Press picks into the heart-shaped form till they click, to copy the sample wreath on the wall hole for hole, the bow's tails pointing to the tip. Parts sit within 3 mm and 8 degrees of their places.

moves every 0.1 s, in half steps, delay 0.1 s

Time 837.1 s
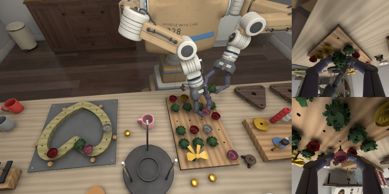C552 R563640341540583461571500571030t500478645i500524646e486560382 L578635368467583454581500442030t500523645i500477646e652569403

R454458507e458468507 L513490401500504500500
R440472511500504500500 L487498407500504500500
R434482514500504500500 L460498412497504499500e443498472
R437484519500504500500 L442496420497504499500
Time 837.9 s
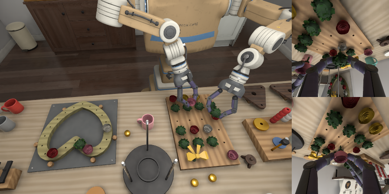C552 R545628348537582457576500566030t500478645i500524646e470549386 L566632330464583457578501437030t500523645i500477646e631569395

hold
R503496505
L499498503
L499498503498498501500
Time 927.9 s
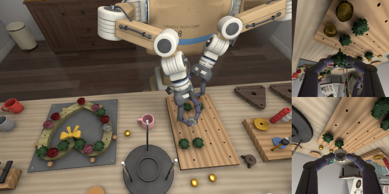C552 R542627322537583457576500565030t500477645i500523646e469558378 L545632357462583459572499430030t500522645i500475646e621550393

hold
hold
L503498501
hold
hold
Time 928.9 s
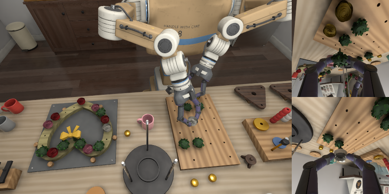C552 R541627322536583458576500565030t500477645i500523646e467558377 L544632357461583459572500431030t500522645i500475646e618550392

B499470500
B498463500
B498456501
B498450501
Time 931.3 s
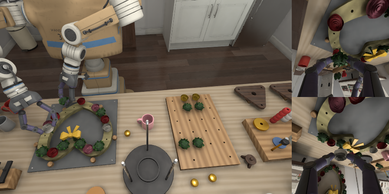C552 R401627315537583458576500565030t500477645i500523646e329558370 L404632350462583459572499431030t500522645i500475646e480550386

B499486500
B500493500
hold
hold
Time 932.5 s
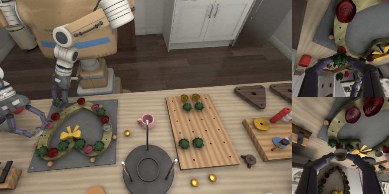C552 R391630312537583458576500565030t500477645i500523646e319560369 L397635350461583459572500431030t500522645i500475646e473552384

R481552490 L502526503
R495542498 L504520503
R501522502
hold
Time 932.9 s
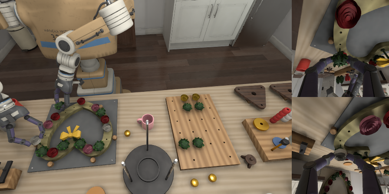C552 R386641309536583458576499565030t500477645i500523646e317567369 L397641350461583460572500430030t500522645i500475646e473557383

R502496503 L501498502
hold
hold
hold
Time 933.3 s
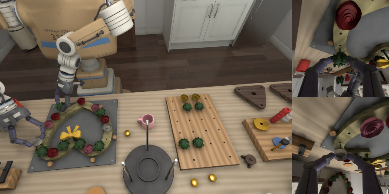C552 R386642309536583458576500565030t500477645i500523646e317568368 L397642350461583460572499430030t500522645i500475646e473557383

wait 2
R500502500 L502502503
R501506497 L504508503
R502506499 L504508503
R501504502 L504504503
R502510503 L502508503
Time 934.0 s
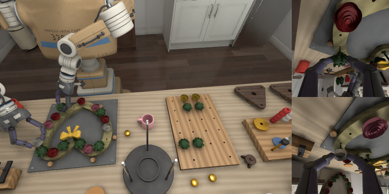C552 R386643308536583458576500565030t500477645i500523646e317569368 L398643350461583460572499430030t500522645i500475646e473558383

R500518504501500502500 L501514502
R500518504 L501510502
hold
L501508502502502499500
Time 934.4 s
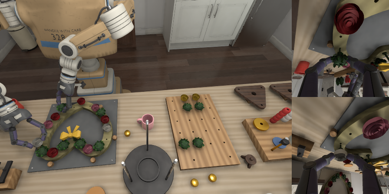C552 R386644308536583457576500565030t500477645i500523646e317570368 L398645350461582459572499430030t500522645i500475646e473560382

hold
hold
R498504505 L502500503
R498492505 L501492502
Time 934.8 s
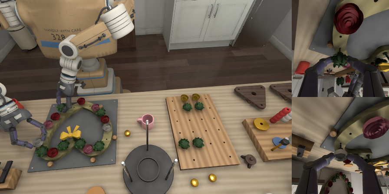C552 R386644308536583457576500565029t500477645i500523645e318570368 L397645350461583460571500430030t500522645i500475646e473560382

R499484503 L501484502
R502480503 L501478502
R501482506
L500492504
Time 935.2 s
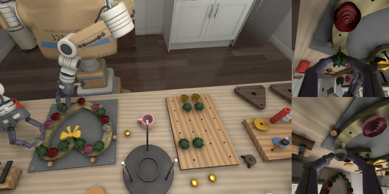C552 R386642308536583458576500565030t500477645i500523646e317568368 L398643349461583460571500430030t500522645i500475646e473558383

hold
hold
hold
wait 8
R498502505 L501504502
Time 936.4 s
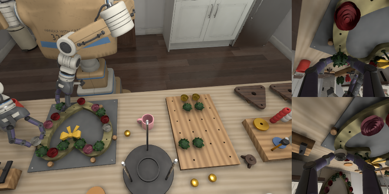C552 R386641308536583458576500565030t500477645i500523646e317568368 L397642350461583460571500430030t500522645i500475646e473558383

R495506507 L500510500
R497508506 L500508500
R497506504 L501502502
R500510504 L501508502
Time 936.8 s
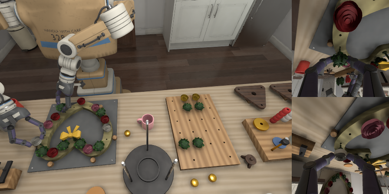C552 R385643309536583458576500565030t500477645i500523646e316569368 L397644349461583460571500430030t500522645i500475646e473559382

R499514503 L501514502
R501512502 L501512502
hold
hold
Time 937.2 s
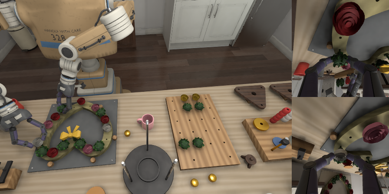C552 R385645309536583458576500565030t500477645i500523646e317570368 L397646349461583460571500430030t500522645i500475646e473561382

L502496503
hold
R502504503 L504504503
R504512503 L505512504
R504518503 L505518504
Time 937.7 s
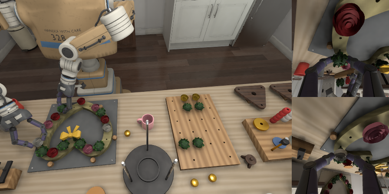C552 R385646309536583458576500565030t500477645i500523646e317571368 L398647350461583460571500430030t500522645i500475646e473562382

R501518502 L502520503
R500518504 L502518503
R500522504 L503520505
R499524503 L502522503502500499500
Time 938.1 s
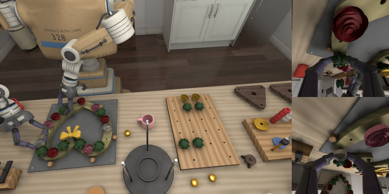C552 R385648309536583457576500565030t500477645i500523645e317573368 L398649349460582459571500430030t500522645i500475645e473564381

R500522504 L503522505
R500522504
hold
hold
R500512504t500516494i500476491 L503512505t500484494i500524492
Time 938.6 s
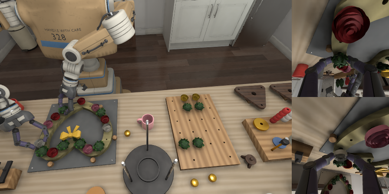C552 R385648308536582457576500564029t500477645i500523645e317573368 L397649349460582459572500430030t500522645i500476645e473564381

R500504504t500499500i500499500 L503502505t500500501i500501500
R500502504t500498500i500502500 Lt500502500i500498500
R500500504t500496500i500503500 L503498505t500504500i500497500
R500488504t500494500i500505500 L502476503t500507499i500495500e497480504
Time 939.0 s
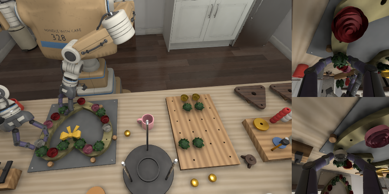C552 R385649308536583458576500565034t500475645i500525646e317573368 L398650349461583460571500430034t500524646i500474646e473564381

R500474504t500494501i500506501 L502448503t500507500i500495501e502462508
R501464506 L510428506500494500500e510448513
R502462503500502500500i500502501 L525420504500486500500t500502501i500499501e514444517
R504456503500504500500 L554436502500482500500e538454518
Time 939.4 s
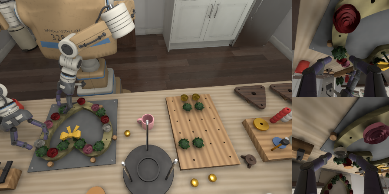C552 R385645309536583458576500565046t500469646i500531646e317571368 L399641350461583459572500431046t500531645i500468646e474557383

R506452506498506501500 L578458500500480500500e558470518
R514454513498508501500 L594480500501480502500e572486517
R521458518500508500500 L599492502500480500500e574494518
R528468521500506500500 L597498501500480500500e568498519
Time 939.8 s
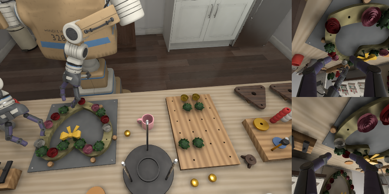C552 R386636310534583456579500561046t500468646i500531647e317566369 L413632350467583454581500441047t500532646i500469647e484549387

R527482524500506500500 L582500503502484499500
R518492515 L547498501502490499500
L517498502
hold
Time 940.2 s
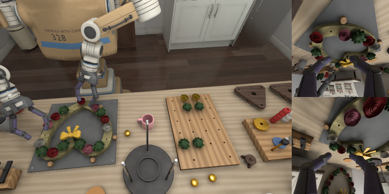C552 R391632313532583454581500558046t500468646i500531647e321563369 L429632350472583451587501451047t500532646i500469647e497549391

hold
hold
hold
B500502500
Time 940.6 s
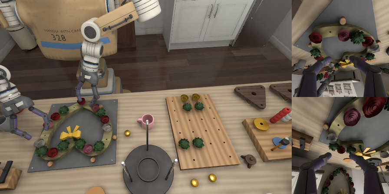C552 R391632313532583454581500558046t500468646i500531647e321563369 L429632349472583451587500451047t500532646i500469647e496549391

B500507500
B501515500
B501524500
B502533500
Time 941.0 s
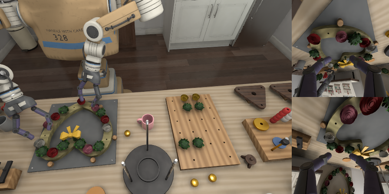C552 R395632313533583454581500558046t500468646i500531647e324563369 L433632350473583451587500451047t500532646i500469647e499549391

B502540500
B502547500
B502554501
B503560501
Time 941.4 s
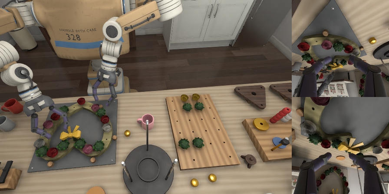C552 R413632314533583455581500558046t500468646i500531647e340563370 L451632351472583451587500451047t500532646i500469647e515549392

B503565501
B503569500
B503571500
B504574501
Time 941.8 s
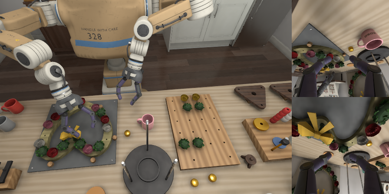C552 R440632316533583455581500558046t500468646i500531647e366563371 L478632352472583451587500451047t500532646i500469647e542549394

B504575501
B503573501
B503574500
B503571500
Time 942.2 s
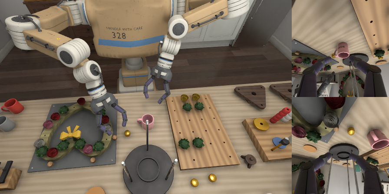C552 R471632317533583455581500559046t500468646i500531647e397563372 L509632354472583451587501451047t500532646i500469647e572549395

B503568501
B503565501
B503560501
B503554500
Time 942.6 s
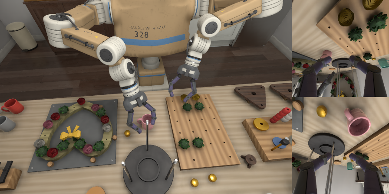C552 R499632319532583455581500559046t500468646i500531647e425563374 L537632355472583451587501451047t500532646i500469647e601549397

B502548500
B502540500
B502533501
B501524500
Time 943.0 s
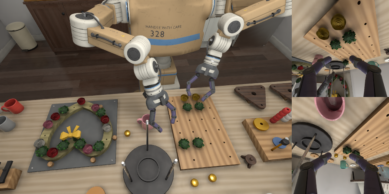C552 R518632320533583455581500559046t500468646i500531647e445563375 L556632357472583451587501452047t500532646i500469647e621549398

B500516500
hold
hold
hold
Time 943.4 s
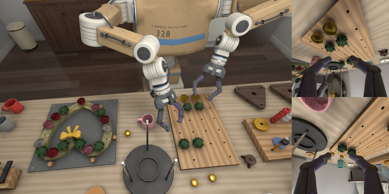C552 R524632320533583455581500559046t500468646i500531647e453563375 L562632357472583451587501452047t500532646i500469647e628549399

hold
hold
hold
hold
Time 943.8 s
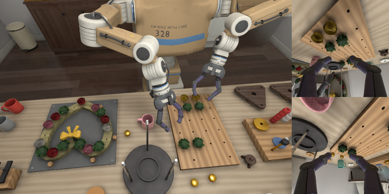C552 R524632320533583455581500559046t500468646i500531647e453563375 L561632357473583451588500452047t500532646i500469647e628549399

R521498479 L503516498
R545502457 L508536493
R557520445 L508550493
R552540450 L505554497500502500500
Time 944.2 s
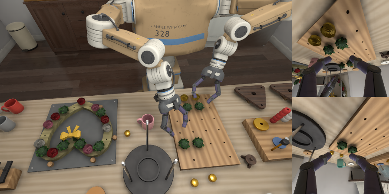C552 R531634313533583455581500559046t500468646i500531647e463565374 L562639356473583451588500452047t500532646i500469647e629554397

R534558470497502499500 L501552502
R514568488 L499544503
R502566499 L497536504
R498548501 L499526503
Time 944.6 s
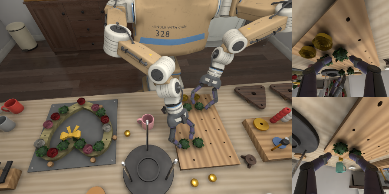C552 R535646308532583455581500558046t500468646i500531647e471572374 L562648355472583452587500451047t500532646i500469647e629561395

R497526504 L499514503
L499502503499500498500
Le495498498
hold
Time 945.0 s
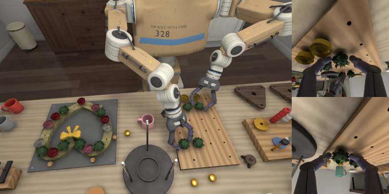C552 R535651308533583454581500558046t500468646i500531647e471577374 L562651355473583451587500451047t500532646i500469647e628563394

L499498503
R499498503
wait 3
Rt500505500i500495500 Lt500495500i500505500
hold
Rt500505500i500495500 Lt500495500i500505500
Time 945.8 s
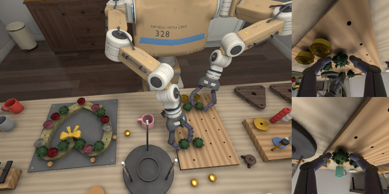C552 R536651308533583454581500558045t500469646i500530647e471577374 L562651356473583452587500451045t500531646i500470647e628563394

Rt500505500i500495500 Lt500495500i500505500
Rt500505500i500495500 Lt500495500i500505500
Rt500505499i500492498 Lt500499500i500501500
Rt500517494i500474490 Lt500489496i500518494
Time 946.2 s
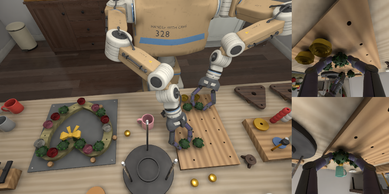C552 R536651308533583454581500558035t500475646i500526647e471577374 L562651356473583451587500451035t500525646i500474647e628563394

Rt500528487i500459479 Lt500477490i500535484
Rt500531485i500456475 Lt500469485i500545475
Rt500531485i500455475
R499482503 L499484503t500470486i500544475
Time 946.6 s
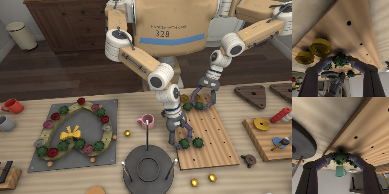C552 R535651308533583454581500558031t500477645i500525646e471577374 L563651355473583451587500451030t500523645i500476646e628563394

R499458503 L499462503
R499430503500504500500 L497436502
R498408505500508500500 L490416503500496500500
R486406512500514500500 L469422501500492500500e464440506
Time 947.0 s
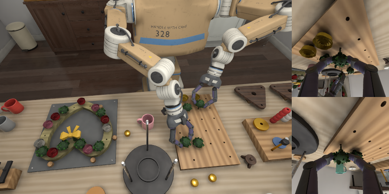C552 R536644308532583454582500557031t500477645i500525646e471572374 L562644355473583451587500451028t500522645i500477646e629559396

R462418526502516499500 L436444499500490500500e425452494
R441442538503518501500 L411466497500490500500
R426472544501516502500e434476505 L408486499500490500500
R440488536500512500500e447484504 L431494500500492500500
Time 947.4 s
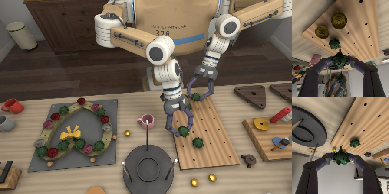C552 R529628312527583451588500548031t500477645i500525646e464562375 L551633355475583450590500456029t500523645i500477646e616549395

R466496521e471494502 L464498502
R491500509
R502498503501500502500
R502498503
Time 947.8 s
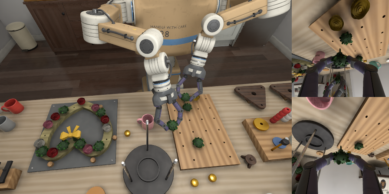C552 R521626317525582449590500544031t500477645i500525646e456560376 L542632355478583449591500459029t500523645i500477646e606548394

hold
L500496504 B500499500
B499493500
B498485500
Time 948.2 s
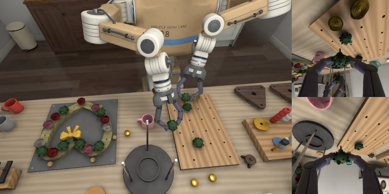C552 R521627317524583449590500544031t500477645i500525646e456560376 L542632355477583449591500459029t500523645i500477646e606548394

B497477500
B496469500
B495462500
B495455500
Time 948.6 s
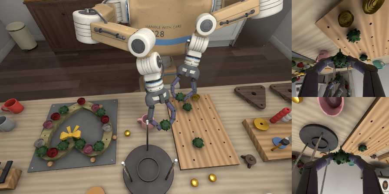C552 R512627317524583449590500543031t500477645i500525646e447560376 L534632355477583449591500459029t500523645i500477646e597548394

B494449500
B493442500
B492438499
B492433499
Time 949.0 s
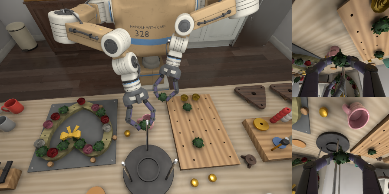C552 R491627317524583449590500544031t500477645i500525646e427560376 L513632355477583449591500459029t500523645i500477646e576548395

B491430500
B491427500
B491427500
B491424499
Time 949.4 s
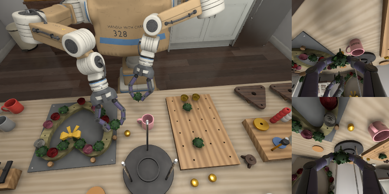C552 R463627318524583449590500543031t500477645i500525646e398560377 L484632356477583449591500459029t500523645i500477646e548548395

B491427499
B491427500
B491429500
B491432500
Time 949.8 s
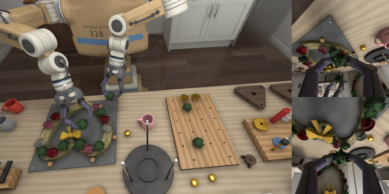C552 R428627318524583449590500543031t500477645i500525646e359560378 L449632356477583449591500459029t500523645i500477646e509548396

B492437499
L505498502 B493441499
B493446500
B494453500
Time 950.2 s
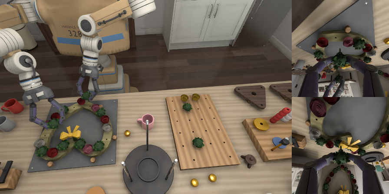C552 R404627319524583449590500543031t500477645i500525646e340560378 L426632357477583449591500459029t500523645i500477646e490548396

B495460500
B496466500
B497475500
B498483500
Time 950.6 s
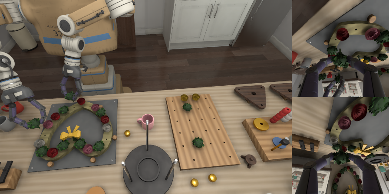C552 R387627319524583449590500543031t500477645i500525646e323560379 L409632357477583449591500459029t500523645i500477646e473548396

B499491500
hold
hold
hold
